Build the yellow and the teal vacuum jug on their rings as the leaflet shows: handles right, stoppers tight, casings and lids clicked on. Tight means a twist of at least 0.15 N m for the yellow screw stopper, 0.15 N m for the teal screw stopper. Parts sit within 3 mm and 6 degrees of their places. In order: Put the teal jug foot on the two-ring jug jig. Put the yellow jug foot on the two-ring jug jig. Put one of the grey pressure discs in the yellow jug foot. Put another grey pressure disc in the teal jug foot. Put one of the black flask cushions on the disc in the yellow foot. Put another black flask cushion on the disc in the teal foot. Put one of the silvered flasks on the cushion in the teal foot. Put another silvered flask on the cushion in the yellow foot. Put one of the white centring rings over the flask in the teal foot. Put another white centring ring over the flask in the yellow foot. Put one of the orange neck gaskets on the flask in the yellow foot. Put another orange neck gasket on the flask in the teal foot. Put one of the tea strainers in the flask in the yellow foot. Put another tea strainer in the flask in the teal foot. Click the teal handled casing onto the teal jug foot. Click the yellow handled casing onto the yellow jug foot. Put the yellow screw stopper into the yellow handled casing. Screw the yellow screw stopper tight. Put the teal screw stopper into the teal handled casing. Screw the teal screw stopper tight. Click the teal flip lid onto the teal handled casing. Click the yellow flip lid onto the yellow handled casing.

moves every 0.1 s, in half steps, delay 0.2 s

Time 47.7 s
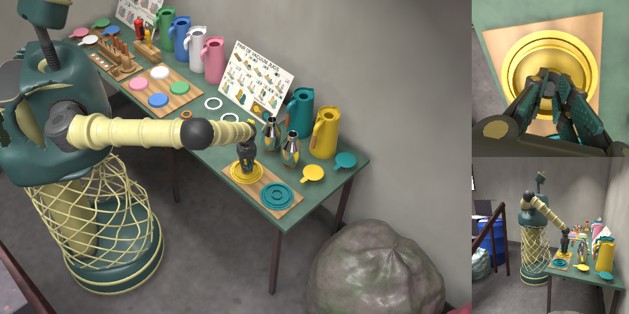C549 R508905597499600500595501531027e467768516

R498494500
R495474503500498500500e494488489
R486454511500494500500e492478490
R461454535500490500500e493466508
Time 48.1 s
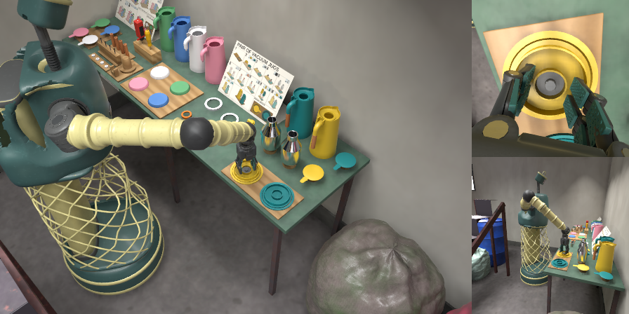C549 R507904596499600500595501531056e467768516

R435468557500486500500e500470529
R422484566500486500500e503476540
R418494567500486500500e505478550
R418498567500486500500e507488552
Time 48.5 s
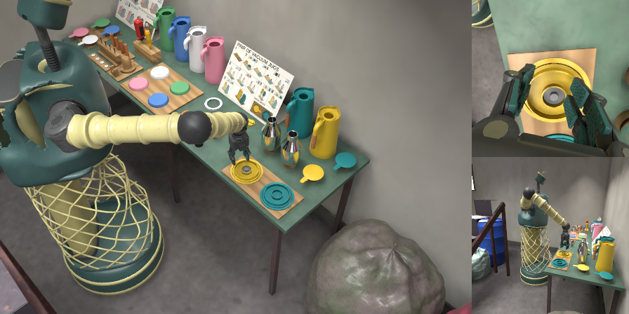C549 R497896605500600500592500539056e465762518

R418496567500488502500
R417496569500488502500
R417496569500486500500e504490567
R419498569500486500500e504496565
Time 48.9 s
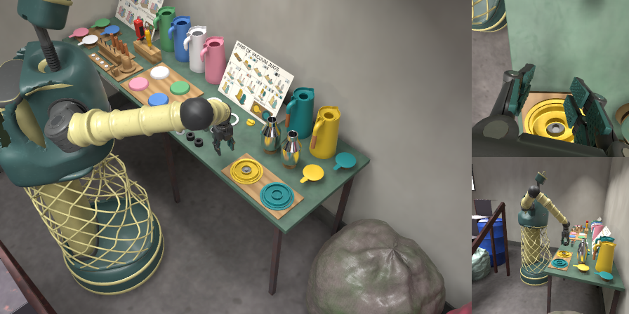C549 R479895620500600500588500548056e467758529

R417498569500486502500e503496569
R417496569500488502500e501496571
R420496567500488502500e499496570
R417498569500486502500e496498577
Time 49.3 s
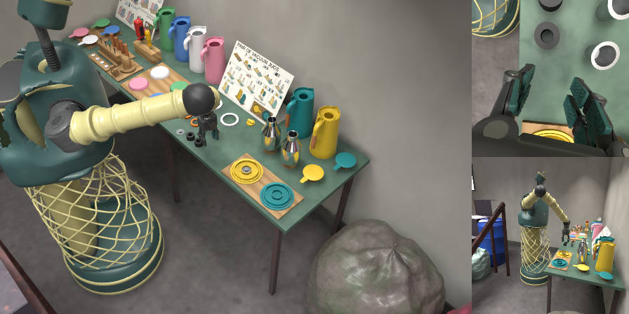C549 R460894635500600500582500557056e467755545

R417498569500486500500e495502579
R416496567500488500500
R418496567500488500500
R420504567502486500500e488510578
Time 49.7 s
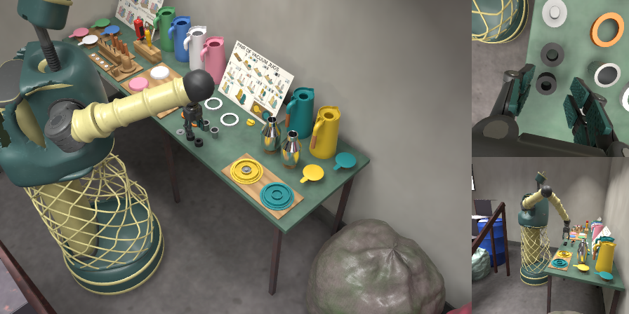C549 R442894650500600499576500565056e466755562

R425512561502486502500
R446524544500488502500
R469532525500490500500
R484524512
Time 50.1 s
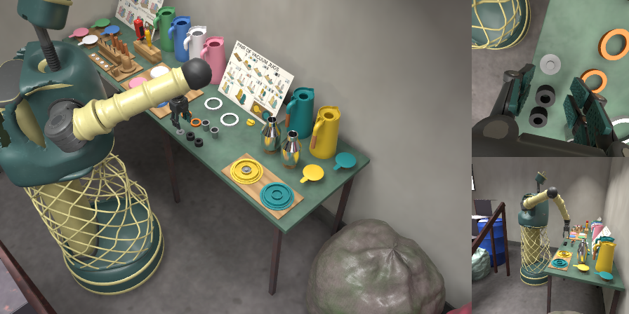C549 R426895663500600500569500572056e463756580

hold
hold
hold
R501524496e506522501
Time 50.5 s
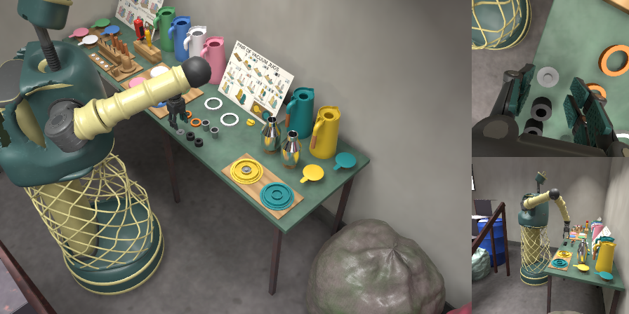C549 R423899665500600500567500575056e462760587

R502548491e509536504
R501552494e506538511
R501540496
R500522498
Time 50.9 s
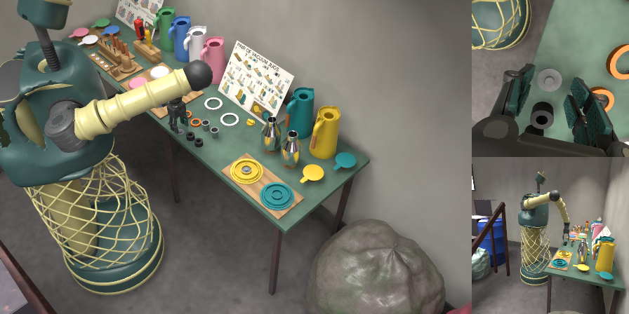C549 R423906664500600500567500575056e463764588

hold
hold
hold
R500500500500500500460
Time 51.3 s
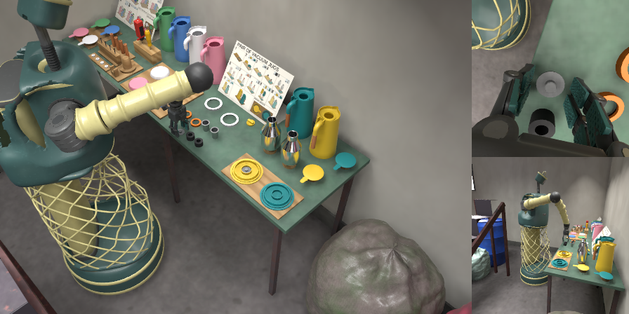C549 R423910664500600500567500574056e464768589

R500500500500500500460
R498500500500500500460
R498500500500500500463
hold
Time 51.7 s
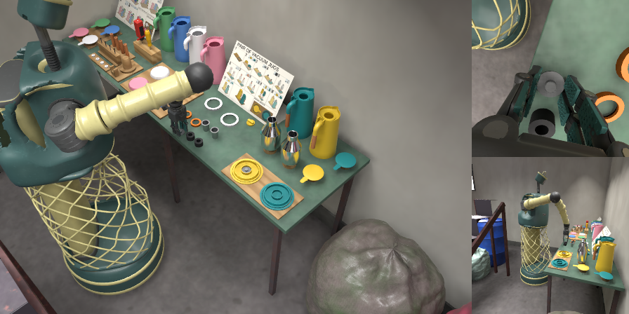C549 R423910664500600500567500574024e464768589

hold
R502484500
R503458497500504500500
R515438486500510500500e501456459
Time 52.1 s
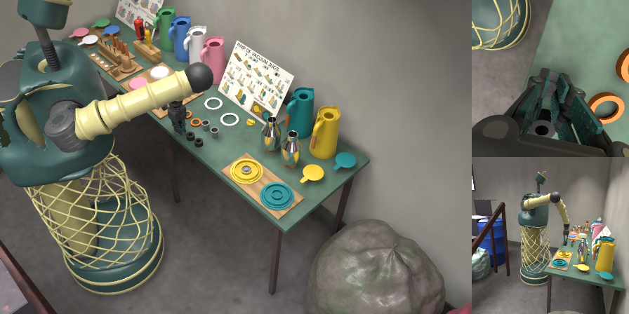C549 R423910664500600500567500574013e464768589

R536432468500514502500
R558446448500518502500
R572474435498516500500e512476413
R577494432498514500500e514494413
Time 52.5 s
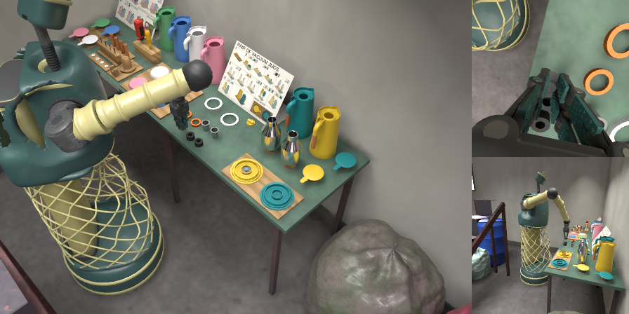C549 R429897659500600501573500569013e464758580

R583502429500516500500e511496412
R582502427500516500500e508498414
R580502427500514498500e505498419
R580502427498514498500e501500422
